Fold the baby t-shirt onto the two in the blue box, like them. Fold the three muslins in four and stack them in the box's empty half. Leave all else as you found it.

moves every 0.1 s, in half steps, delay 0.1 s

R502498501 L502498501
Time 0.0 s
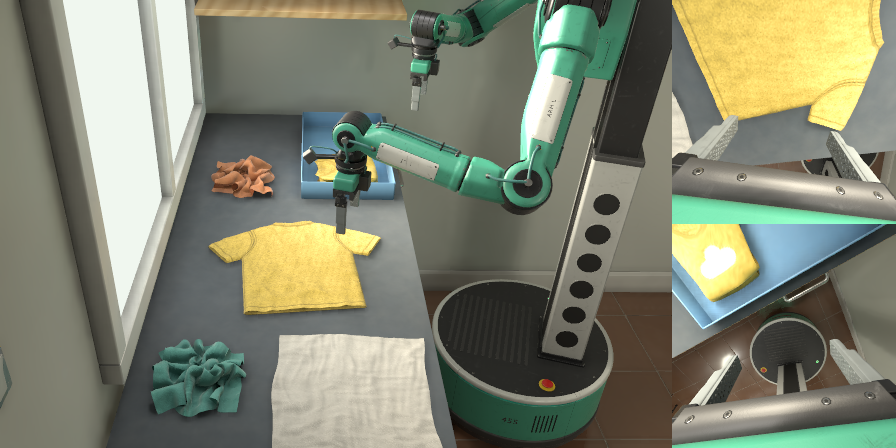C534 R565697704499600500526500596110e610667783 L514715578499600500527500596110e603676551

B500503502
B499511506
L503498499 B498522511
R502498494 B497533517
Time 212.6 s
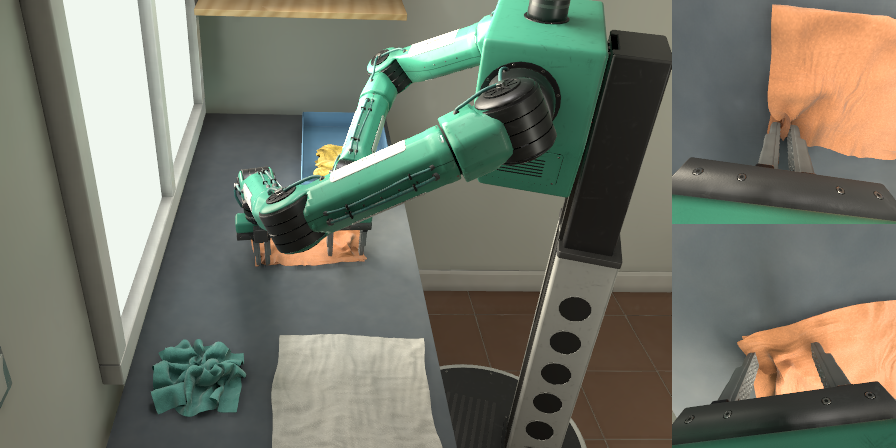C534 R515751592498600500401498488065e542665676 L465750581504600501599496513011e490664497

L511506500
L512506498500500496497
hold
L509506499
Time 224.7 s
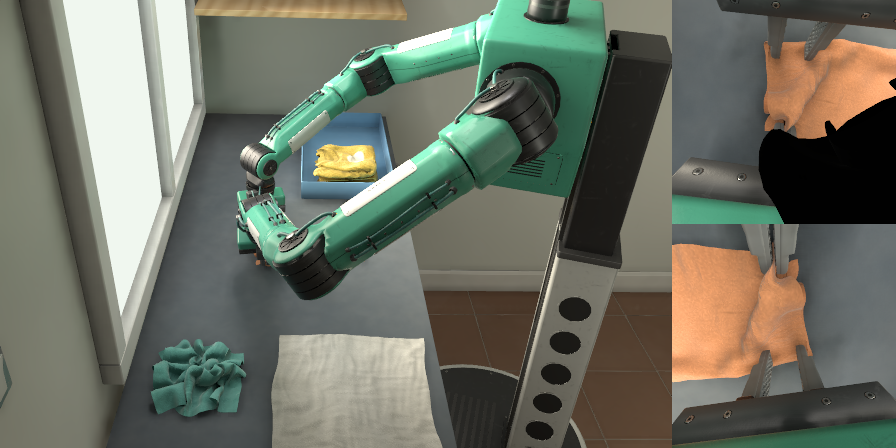C534 R462749604500600500403500474030e529658659 L466749581500591542599495511002e498670475

hold
hold
R503500499
R503504499
R502506501
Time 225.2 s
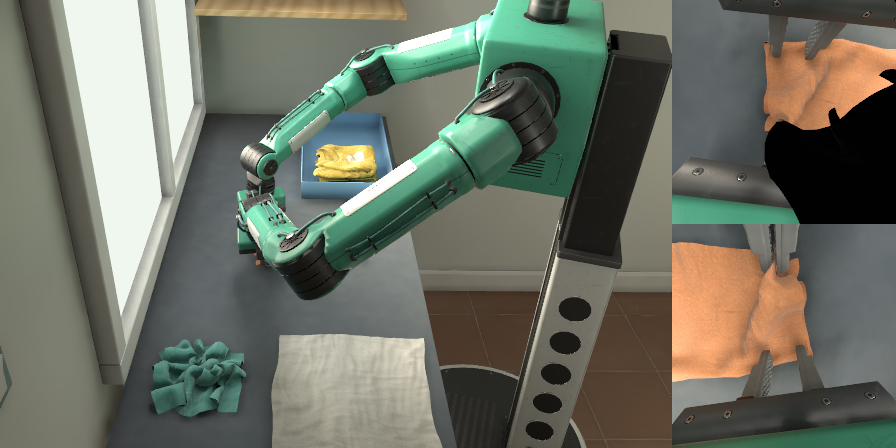C534 R463750604500600500403500474030e529658659 L466749581500591542599495511002e498670475

R502506501
R502504501500500500496
R502506501
hold
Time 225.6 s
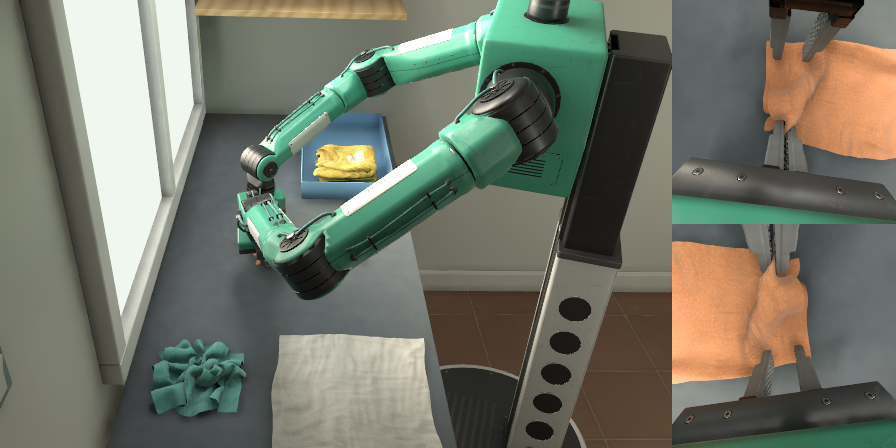C534 R462751604500600500403500474026e530659658 L466749581500591542599495511002e498670475

L500500500
R504506502501500498496
hold
R506504502
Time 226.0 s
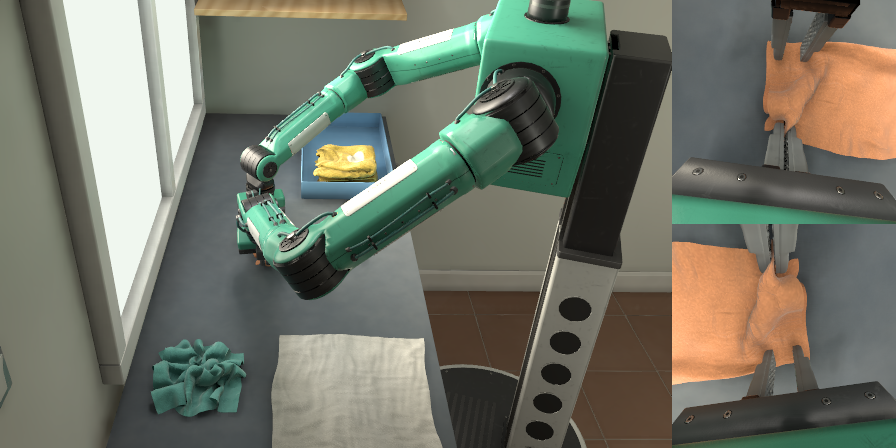C534 R462751604500600500403500474022e529659658 L466749581500591542599495511002e498670475

hold
R506506502500498500496
hold
R507506503501500498500
hold
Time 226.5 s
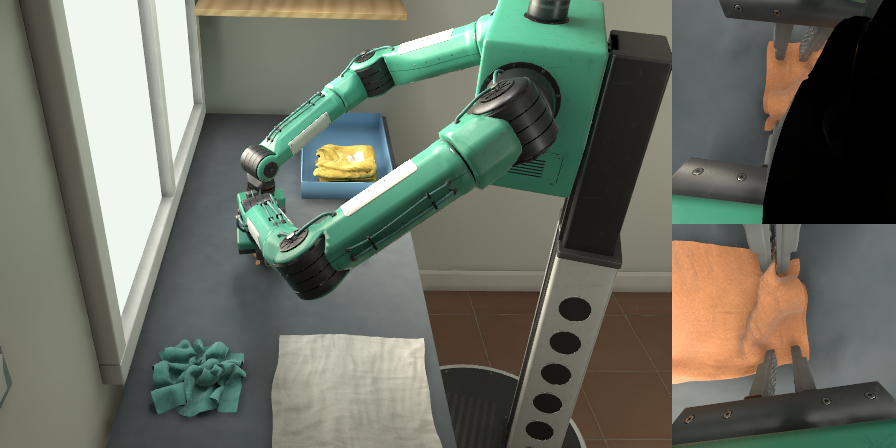C534 R462751604499600500404499473019e530659659 L466749581500591542599495511002e498670475

R506506502501500498496
hold
hold
hold
R507504503501500498495
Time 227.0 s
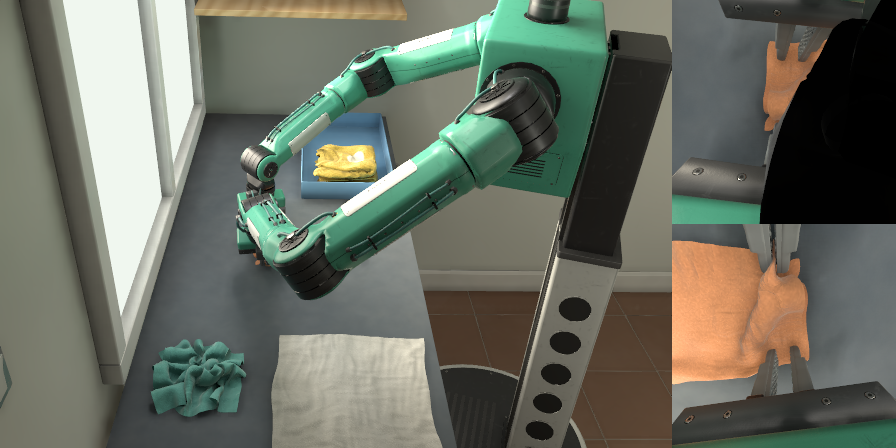C534 R462751604499600500404499473016e530659658 L466749581500591542599495511002e498670475

R507506503
hold
hold
R506506502501500498497
hold
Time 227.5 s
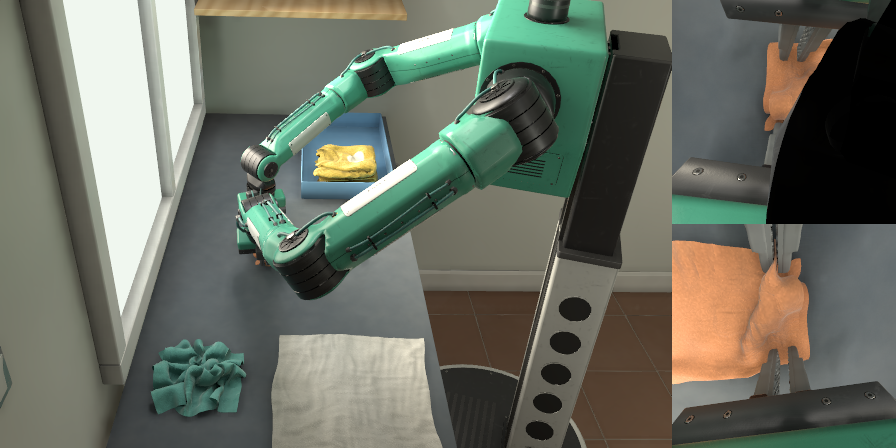C534 R463751604499600500404500473007e530659659 L466749581500591542599495511002e498670475

hold
hold
R507506503500500500497
hold
R507506503499500497505
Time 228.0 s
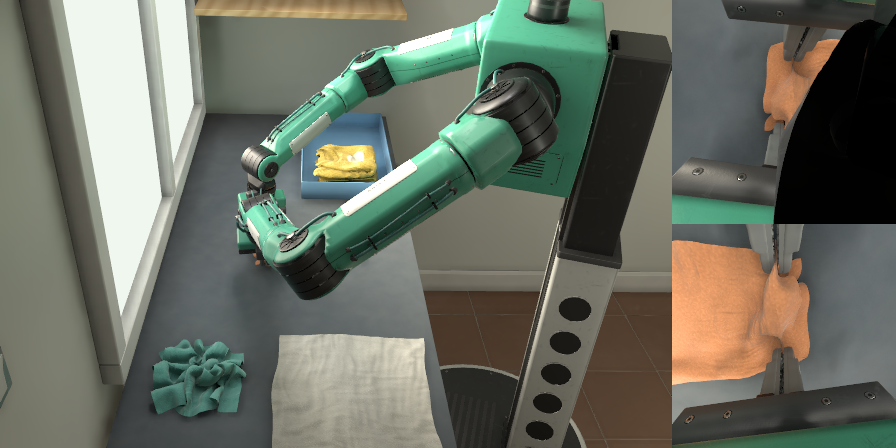C534 R463751604499600500404499473002e530659659 L466749581500591542599495511002e498670475

hold
R506506502501500498495
hold
hold
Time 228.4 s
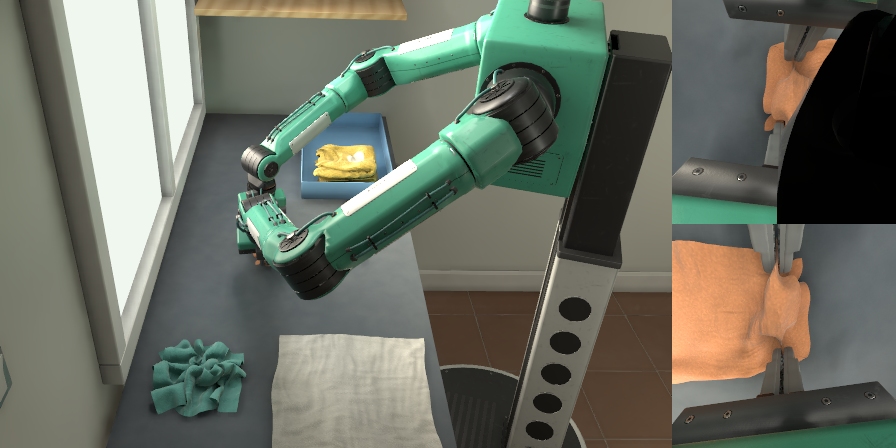C534 R463751604500600500404500473000e530659659 L466749581500591542599495511002e498670475

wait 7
R506504502500500500510
R506504502500500500508
R506504502500500500514
hold
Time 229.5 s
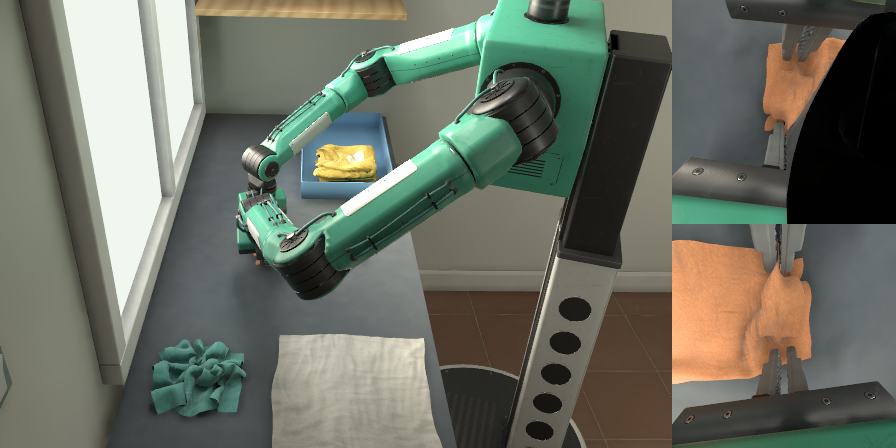C534 R463751604499600500404500473008e530659659 L466749581500591542599495511002e498670475

R506504502500500500513
hold
R504506502500500500507
hold
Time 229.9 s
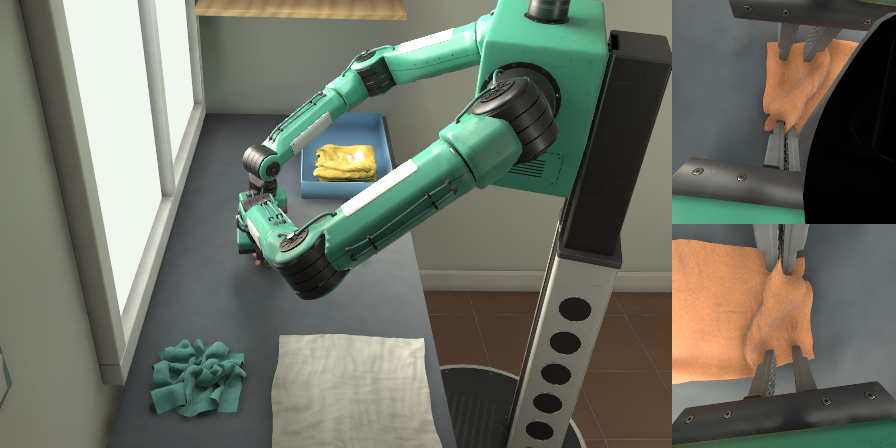C534 R463751604499600500404499473020e530659660 L466749581500591542599495511002e498670475

R504504502500500500508
hold
R504506502
hold
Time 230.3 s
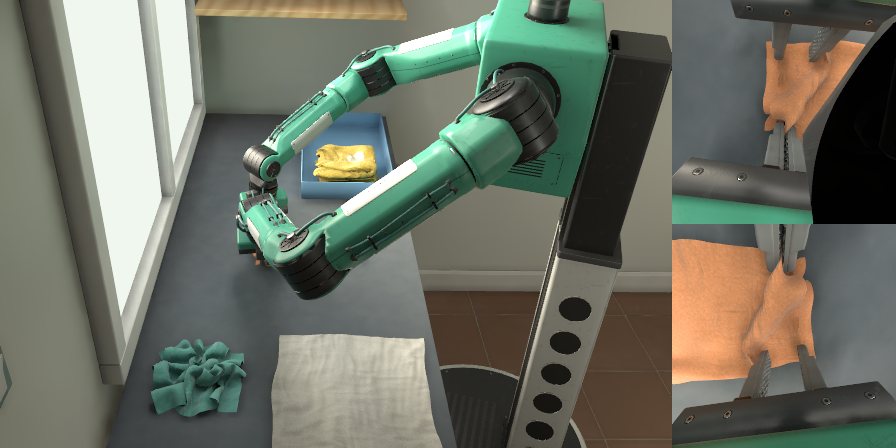C534 R464751604499600500404499473033e530659660 L466749581500591542599495511002e498670475

hold
hold
R504508502
hold
hold
L502500501
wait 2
R504510502500500500497
hold
R504508502
hold
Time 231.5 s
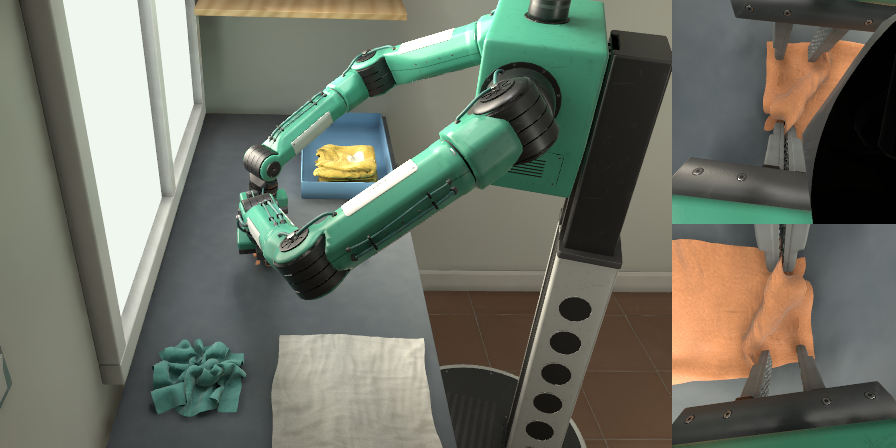C534 R464751604499600500404499473031e530659660 L466749581499591542599495511002e498670475

R504510502501500498495
hold
R504508502
R504508502500500500500
R504510502500500500496
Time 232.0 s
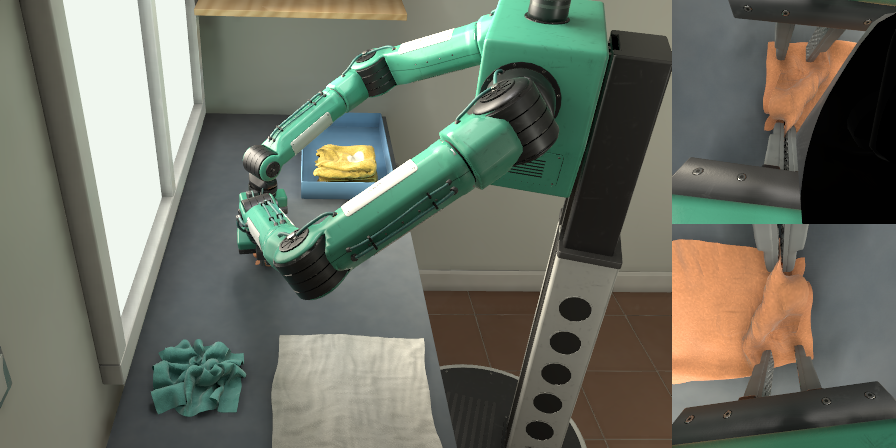C534 R464751604499600500404499473026e530659660 L466749581500591542599495511002e498670475

hold
R504508502
hold
R504510502500500500495
hold
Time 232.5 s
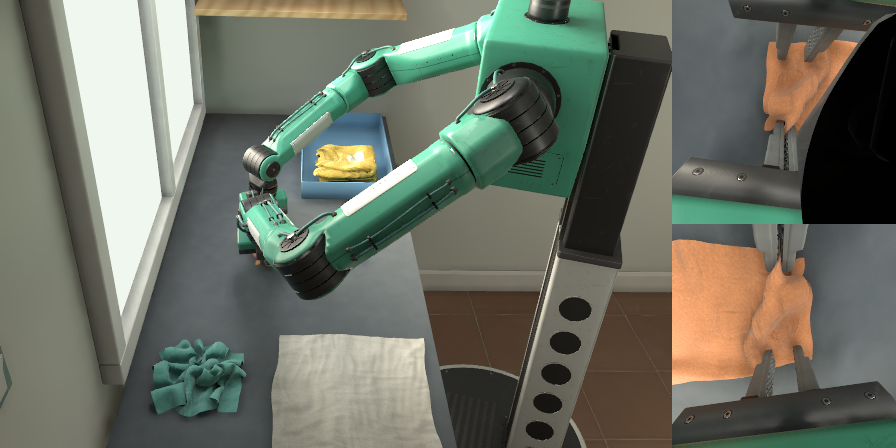C534 R463751604499600500404499473023e530659660 L466749581500591542599495511002e498670475

R503508503
hold
R504510502500500500495
hold
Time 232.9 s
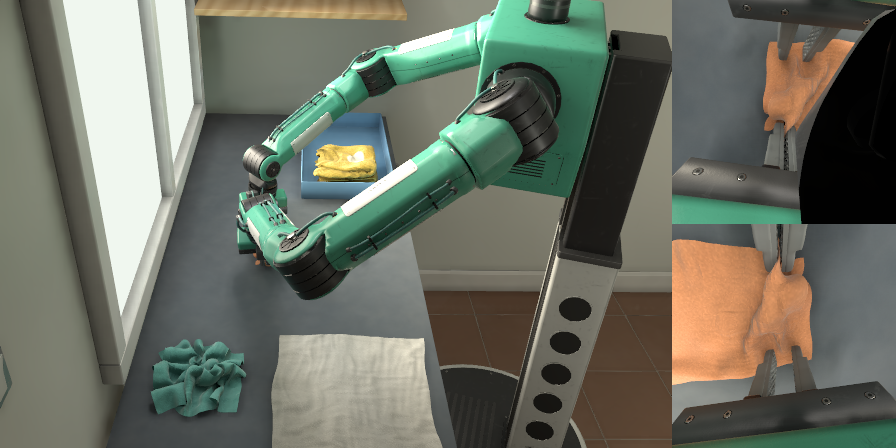C534 R463751604499600500404499473019e530659660 L466749581500591542599495511002e498670475

hold
R504508502
R504508502501500498495
R503510503
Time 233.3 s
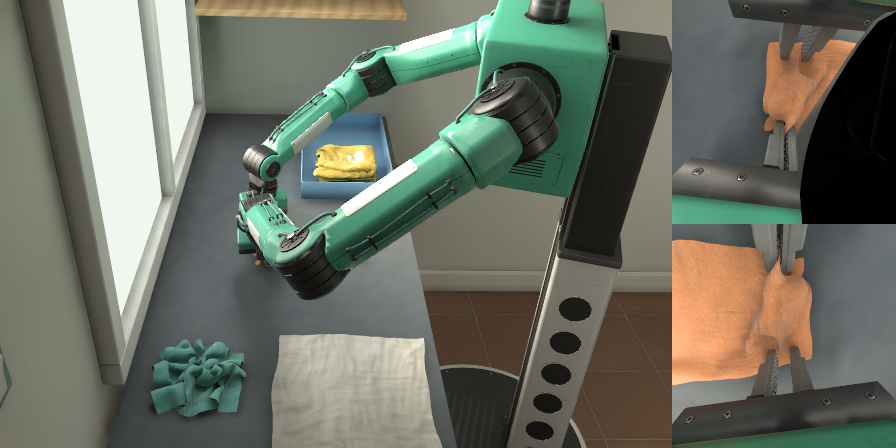C534 R463751604499600500404499473012e530659660 L466749581500591542599495511002e498670475

hold
hold
R504508502502500501497
hold
R504510502
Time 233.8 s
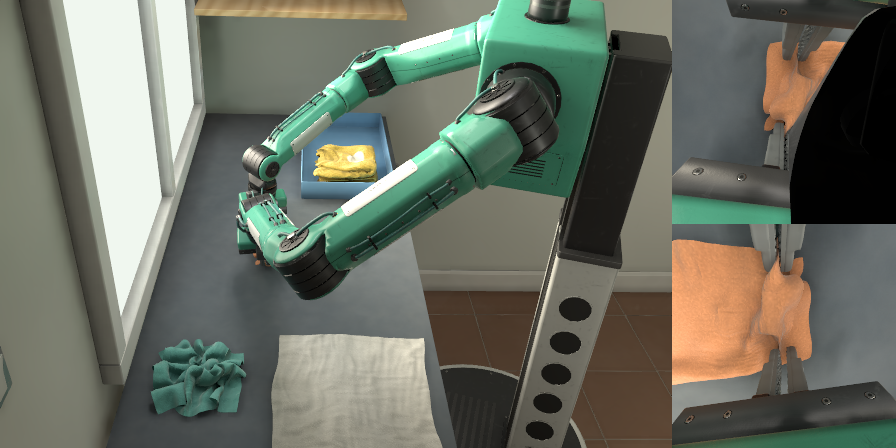C534 R463751604499600500404499473008e530659659 L466749581500591542599495511002e498670475

hold
R504510502500500500497
hold
R504508502500500500505
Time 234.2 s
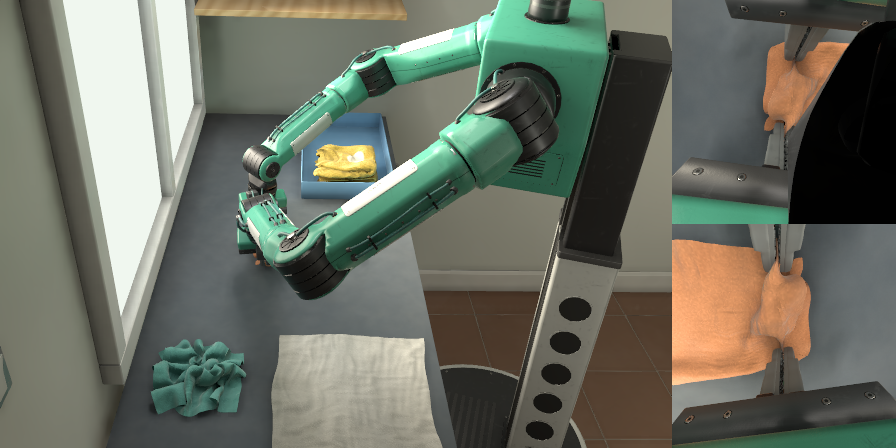C534 R463751604498600500404499474002e530659659 L466749581500591542599495511002e498670475

hold
R504510502500500500495
hold
hold
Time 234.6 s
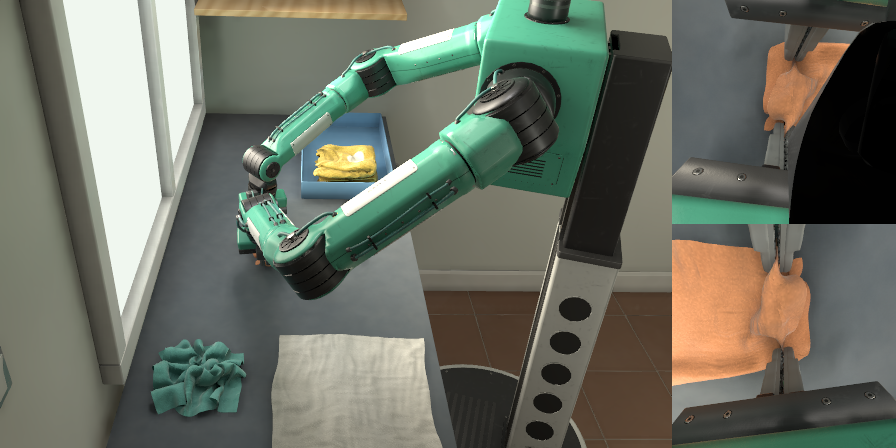C534 R463751604498600500404498474002e530659659 L466749581500591542599495511002e498670475

R504508502
hold
hold
R504510502
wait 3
R506494502498500504500 L502484501498500506500
R506478502497500507500 L504470502498500510500
R507464503495500511500 L506462502499498513500
R510460502495500513500 L510462502498498514500
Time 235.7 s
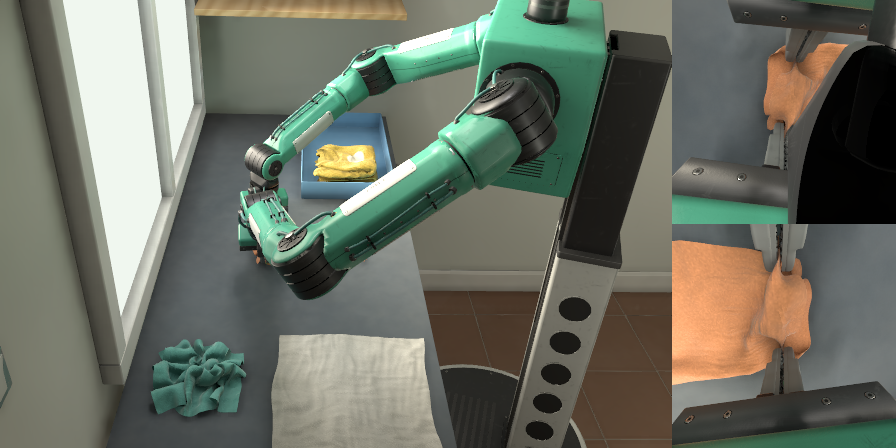C534 R463749604496600499404496474002e531659662 L466747581496591541599499511002e497669474

R514462504495500513500 L513462501496500514500e493484495
R516464504495502513500 L516464502496500514500e493486497
R520464504494502515500 L517466505498498516500
R526464504496500516500 L522466505498498516500
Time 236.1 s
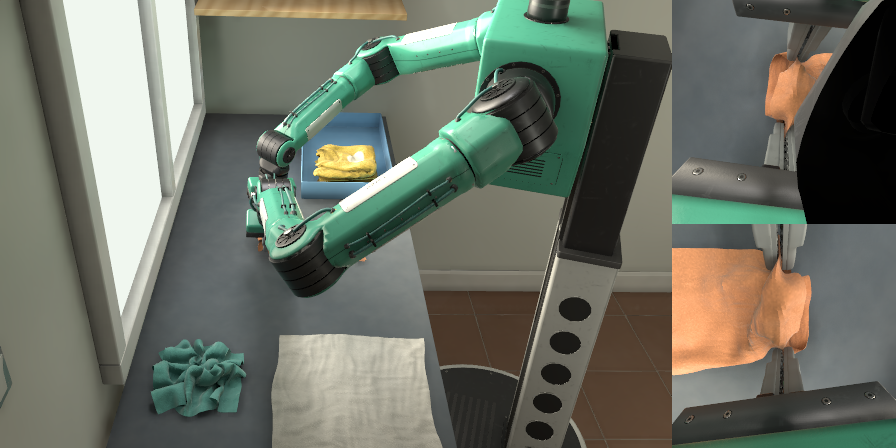C534 R466741605486599496404485475002e534655671 L468739581487591540599509512002e497666472

R530464506496500516500 L528466505496500516500
R534468508494500515500 L533468505495500517500
R537472509494500515500 L537472505497498518500
R542474509494500515500e534492544 L539474505497498518500
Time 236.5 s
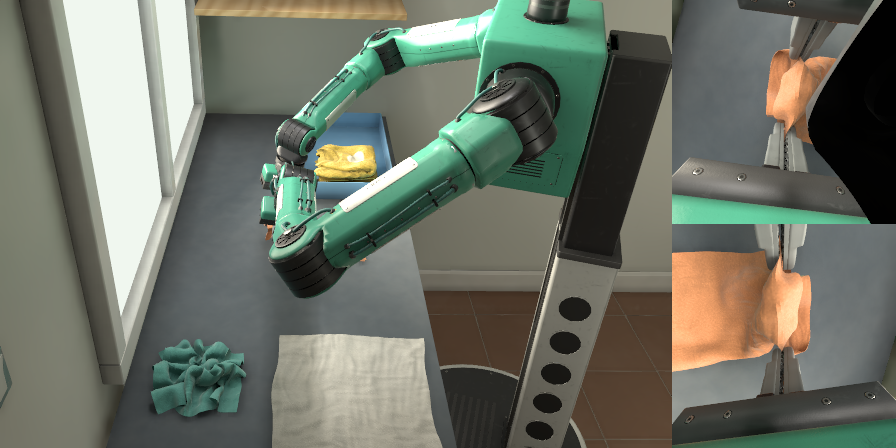C534 R471733606474596492407473476002e540653682 L474732582475590537597522512002e497666471

R544476510493500517500e536494543 L543476507495500517500
R546480510493500517500 L544480508495500517500
R550484510493502517500 L547486507497498518500
R552488511495502517500 L547490507497498518500
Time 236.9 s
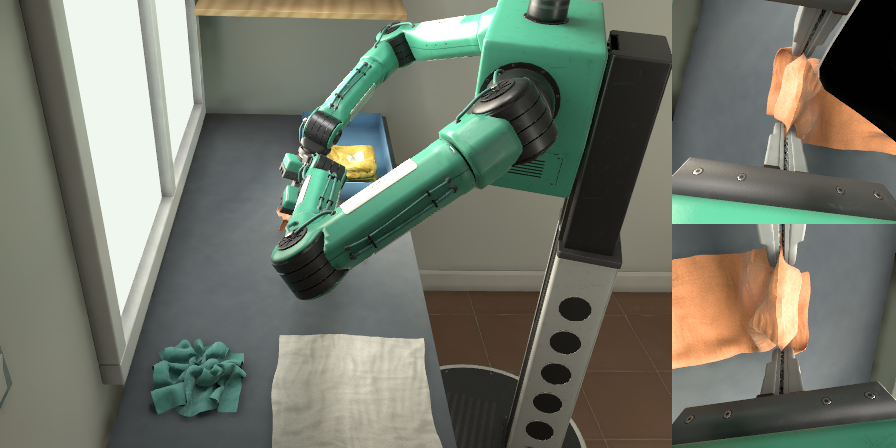C534 R481728608463592487411461477002e549652691 L482727583463587534593535512002e498668473

R552494511495500517500 L547494507497498518500
R551500508493500517500 L547500507494498519500e507522531
R548504509493500517500 L547504507494498519500e508524534
R548508509495500517500 L545508506497498518500e510528532
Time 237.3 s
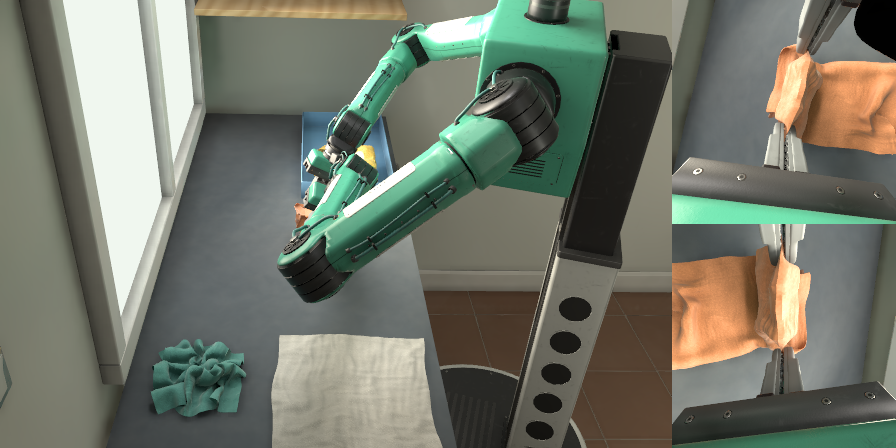C534 R492727610452586483416449480002e560655699 L493726585451582531587548512002e499674478

R546514508495500517500 L543514505497498518500
R542516509493500517500 L542516504497498518500
R540518508493500517500 L538520503495500517500
R536522506495502517500 L533522503495500517500
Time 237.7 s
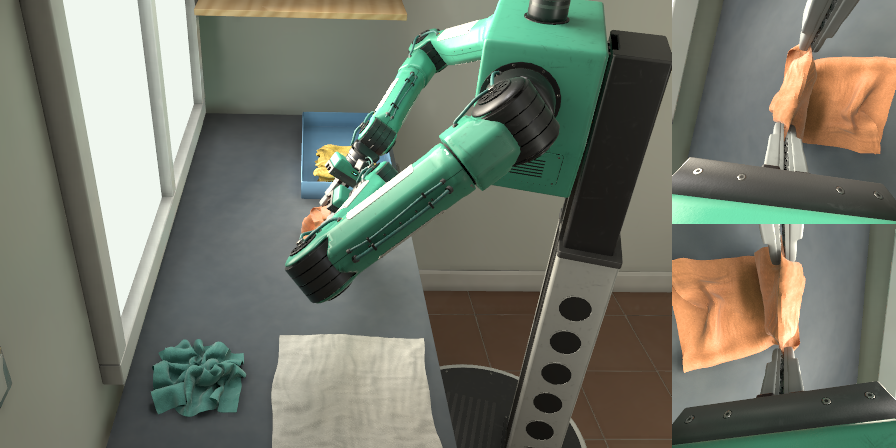C534 R501730612441578479423438483002e573661704 L502729586440575528580559512002e502681485

R531526504496502516500 L529524503496498516500
R526526504494500515500 L523526501498498516500
R520526504494500515500 L520526500496498516500
R518528503496500514500 L515526500496498516500
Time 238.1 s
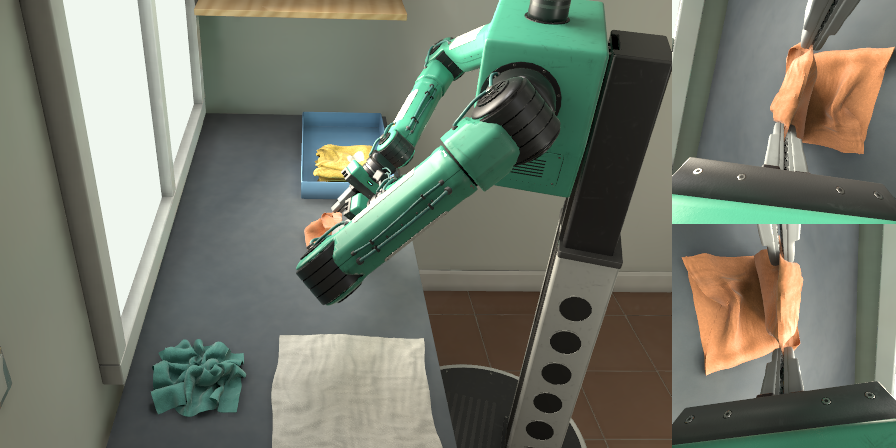C534 R508735614432570476431429487002e585667706 L508734587431568525572569511002e507687491

R514528502496500514500 L513526499496498514500
R511526500495500513500 L512526498497500512500e510512517
R506526500495500511500 L507526499497500512500e508508516
R504522502495502511500 L503524497497498512500
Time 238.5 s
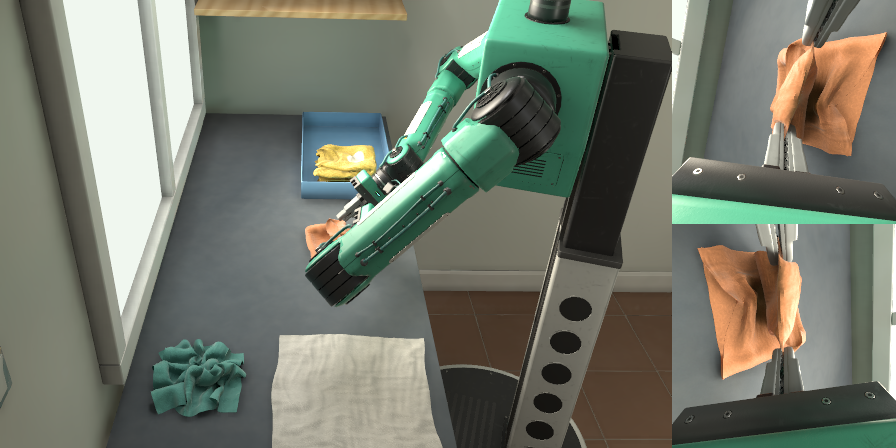C534 R511741614426562474439422489002e593673705 L511740588424561522564576509002e510691495

R503512499 L503514497
R503504499
hold
hold
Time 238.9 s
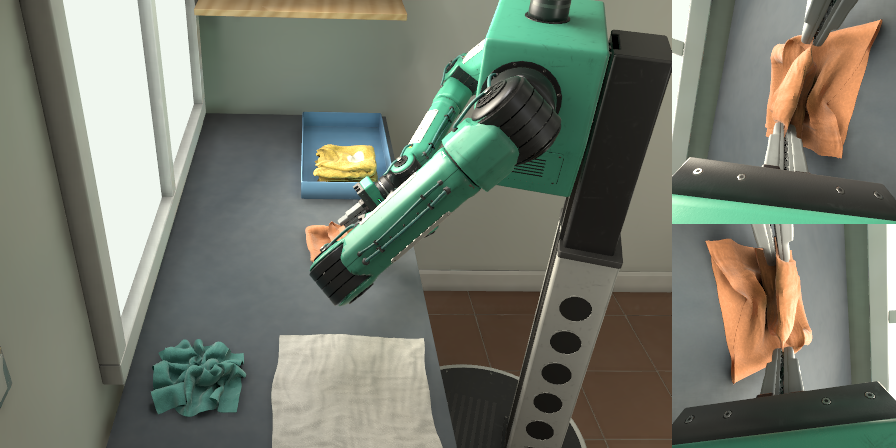C534 R511745615423558473442419492002e597676703 L511744588421557521560580509002e512692497

R505498498 L504498500
R510498498502500501510 L509498499500500500510
R510496498502500501508 L509496499500500500507
R508494497 L509494499
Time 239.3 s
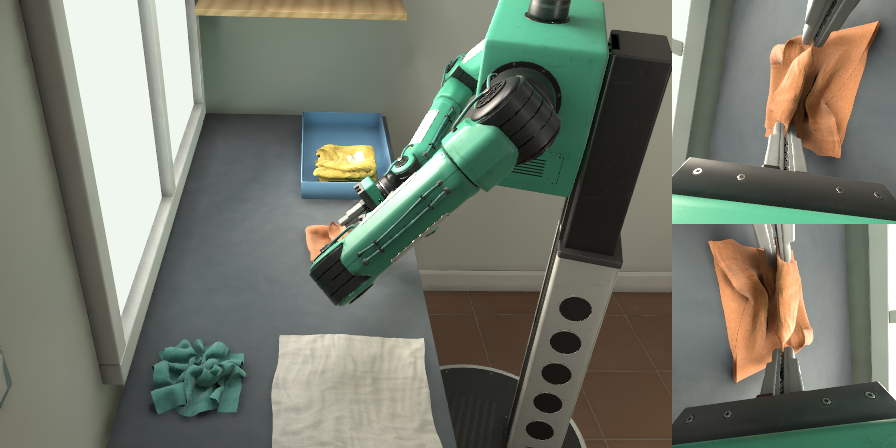C534 R512745615423558473442419491002e597676703 L512744588421557521560580509002e512692497

R510496498 L511496500
R513498499 L513498499
R518498499 L518498499
R522498498 L522500498
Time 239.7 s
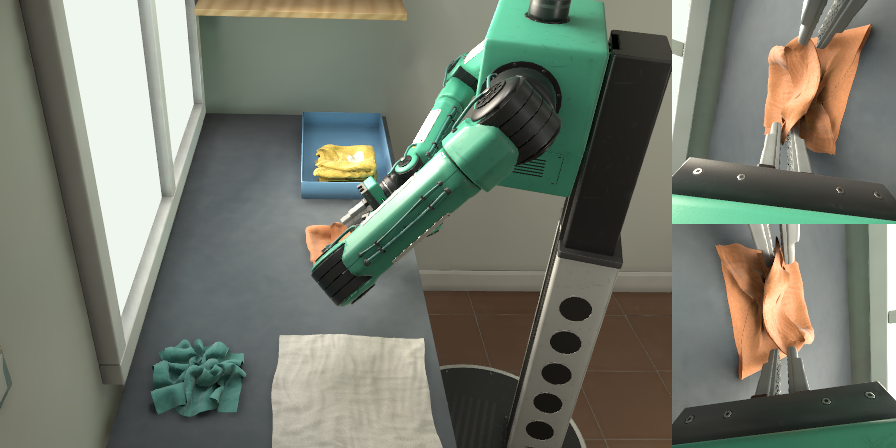C534 R514744615423558473442419491009e599676704 L514744588421557521560580509009e513693498

R527500498 L526500500
R529500499 L529498499
R529498499e512494507 L529496499
R529496499500500500503 L529496499502500501503e506506511
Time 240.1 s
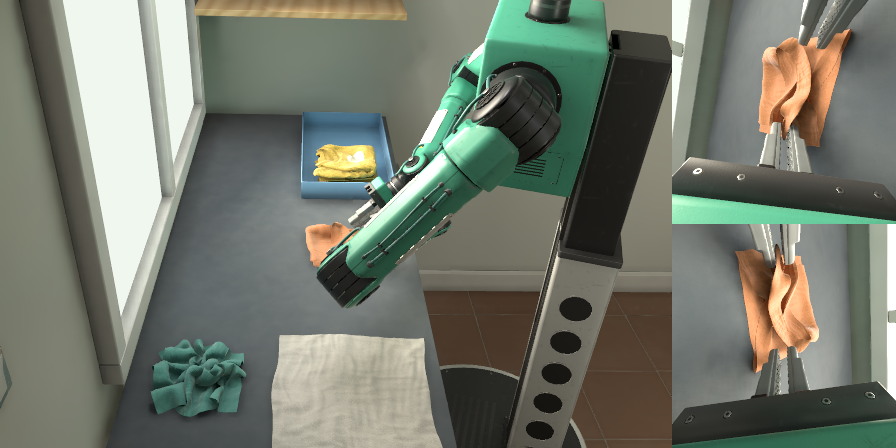C534 R519744615423558473442419491009e603676704 L519744588421557521560580509009e515695499

R524490499 L527492498
R522488498 L522488498
R514490497 L513492499
hold
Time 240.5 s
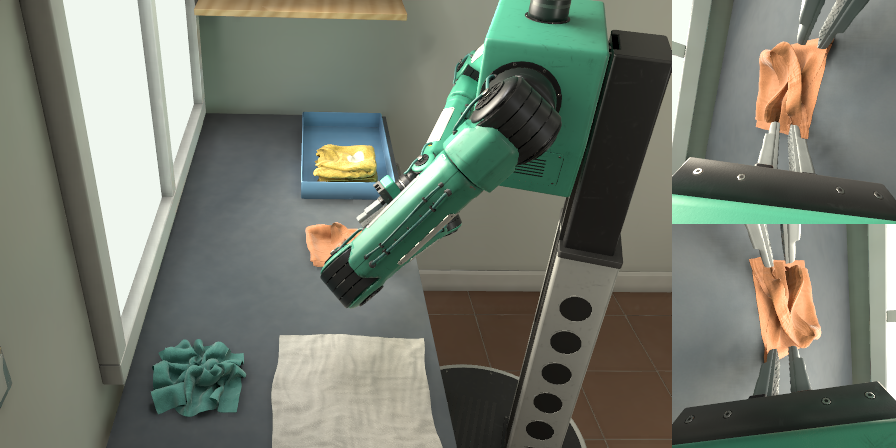C534 R524743615423558473442419491012e605674706 L524742588421557521560580509012e517697501

L501498498
R501500498
hold
hold
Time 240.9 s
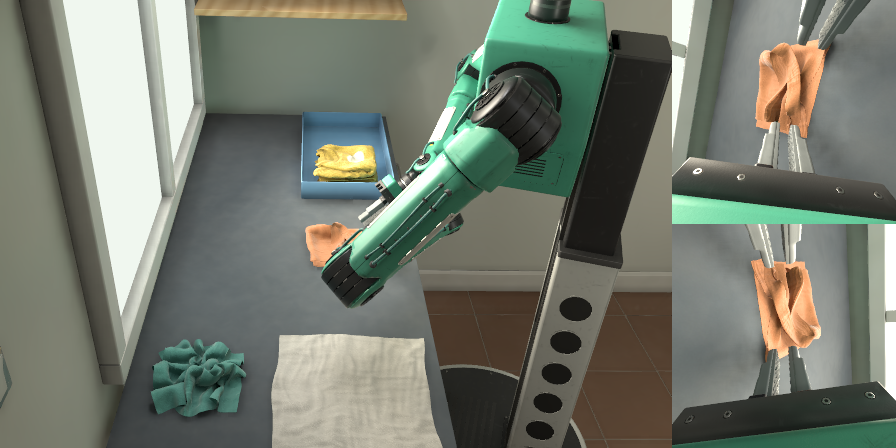C534 R525743615423558473442419491012e606674706 L525742588421557521560580509012e517697501

hold
hold
hold
R502500496
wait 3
R499490497500500496488 L499492497500500496488
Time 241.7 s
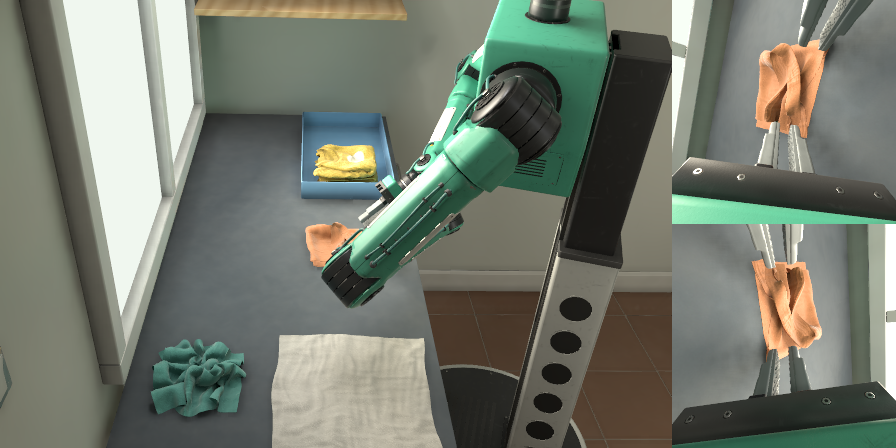C534 R525743615423558473442419491012e606674706 L525742588421557521560580509012e517697501

R495482496500500489500 L498484499500500489500
R493476495500500485500 L494482498500500485500
R491476496501500483500 L494480498499500482500
R489474495501500481500 L492478499500500480500
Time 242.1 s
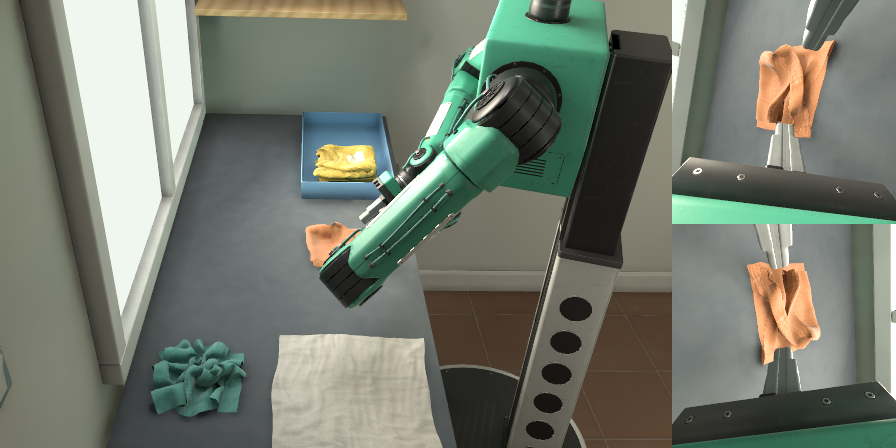C534 R524740614427563473437423491000e602672707 L524739588425563521565575509000e516696500

R487476495501502477500 L489478500500500478500
R483478493502502475500 L486482498499500476500
R479482493502502475500 L483484499499500476500e479480483
R477488493503502473500 L478490500500500474500
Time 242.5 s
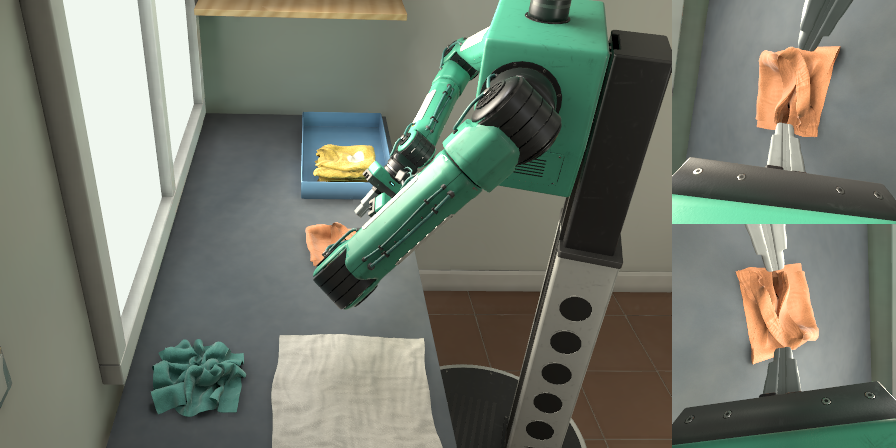C534 R521735614438574474425434491000e593667708 L522735589436574521577564509000e513693496

R473494493502502470500 L476496501499500471500
R463496491502502468500e419468486 L468498498498500469500
R454498492503502467500 L461498499499500467500
R449498492503502467500 L457500499499500467500
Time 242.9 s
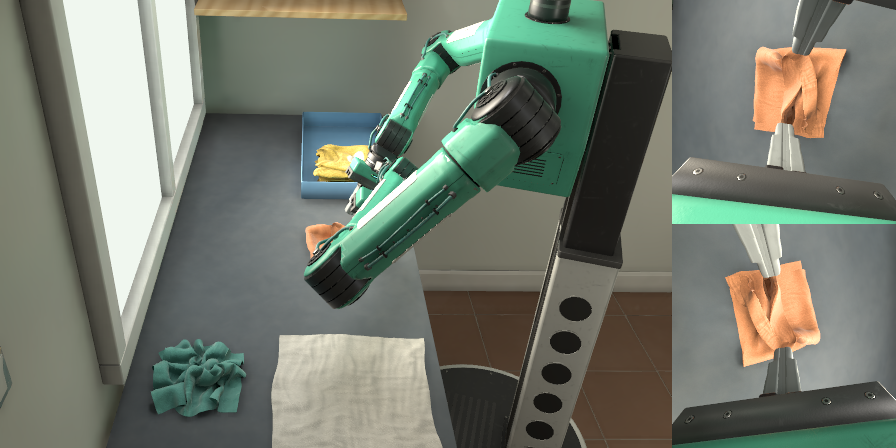C534 R515734612455586476413452491000e578661706 L516734589453586520588546508000e509689491

R450498490503502467500 L457500499499500467500
R456496490503504467500 L461498499499498467500
R466498494502504468500 L470500500498498469500
R474506496504504469500 L478508502498500469500
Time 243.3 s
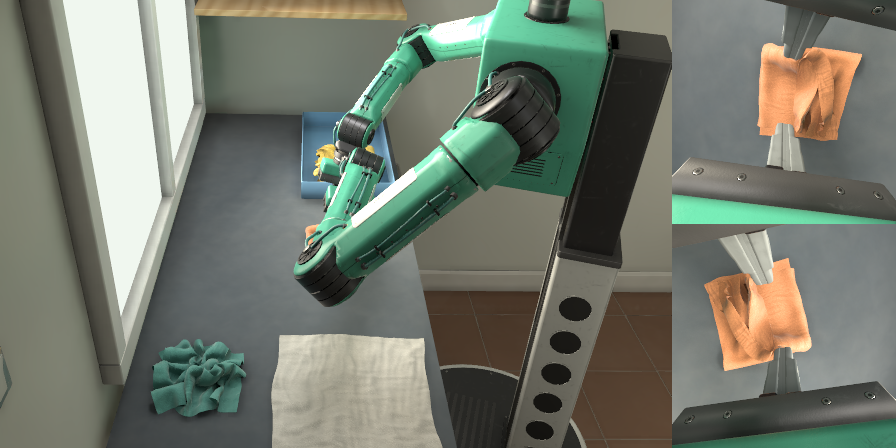C534 R503734611477595479403475492000e561655700 L506734589476595518597522508000e505684487

R483516495503502471500 L484518502499500471500
R489524495504502476500 L488526502499498476500
R494528498503502482500 L494532500499498482500
R498530499 L498532499499500491500
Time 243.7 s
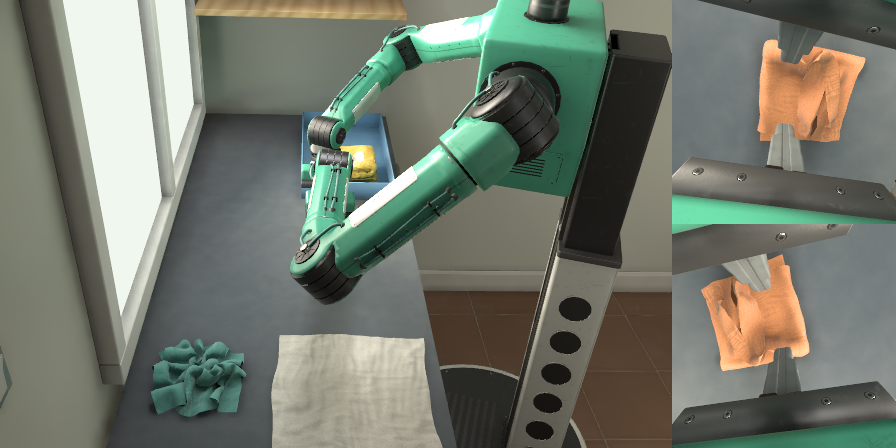C534 R499737610498598482400497494000e552655693 L502738590497598517600501509000e504683487

R503528499 L502528501
R503526499e497510492 L504524500
R502524501e495508491 L503522499e501502503
R502522501500500500500 L501520498
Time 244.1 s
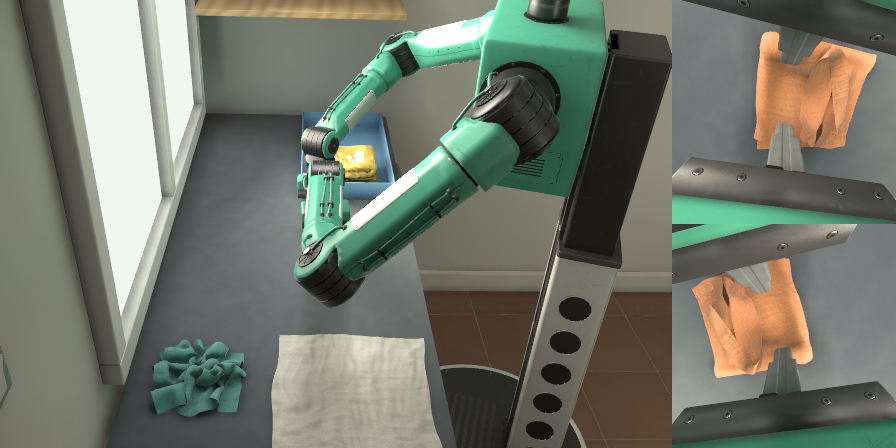C534 R498744610502598483400501494000e550658690 L502744590501599517600497509000e506685488

R503518499 L501516498
R503510499 L503510499
R503502499
hold
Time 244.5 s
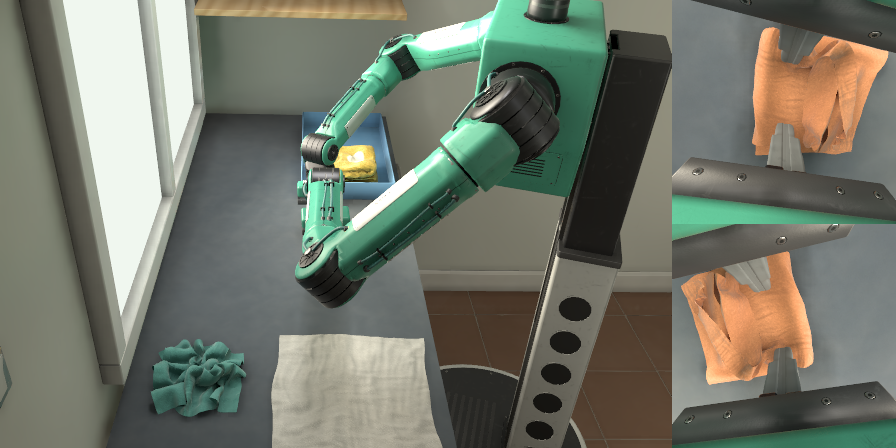C534 R498748610502598482400501494000e550659689 L502748590501599517600497509000e506685488

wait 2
R503502499 L502500501
hold
R501502498 L502502501
R501502498 L501502498
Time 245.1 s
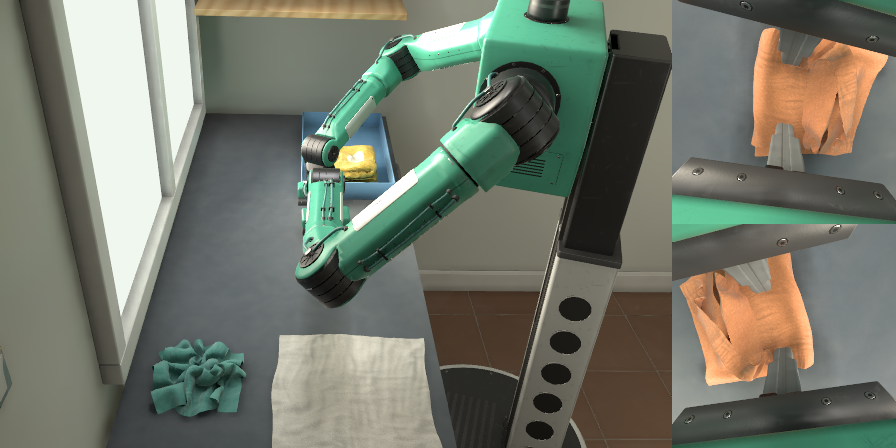C534 R499748610502598483400501494000e550660689 L502748590501599517600497509000e506685488

R503502499 L501502498
R504502500500500500510 L503502499500500500510
R507500499500500500509 L508500501500500500509
R509498499500500500507 L511500500500500500509
